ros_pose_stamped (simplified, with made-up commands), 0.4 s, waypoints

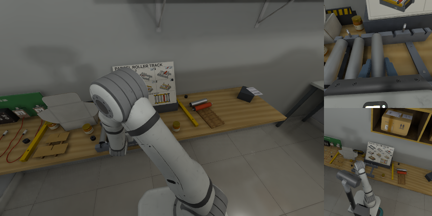R 505 296 54, 82 4 -57, 5 -100 0, 37. Base. Head -9 43. Camera 6 137 692, 73 -12 -68, -16 -99 0
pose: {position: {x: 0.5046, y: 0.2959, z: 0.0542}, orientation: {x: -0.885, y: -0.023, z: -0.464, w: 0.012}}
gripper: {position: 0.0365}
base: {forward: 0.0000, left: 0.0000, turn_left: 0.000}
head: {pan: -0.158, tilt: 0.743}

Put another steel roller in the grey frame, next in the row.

pose: {position: {x: 0.5048, y: 0.2956, z: 0.0441}, orientation: {x: -0.886, y: -0.026, z: -0.463, w: 0.015}}
gripper: {position: 0.0000}
base: {forward: 0.0000, left: 0.0000, turn_left: 0.001}
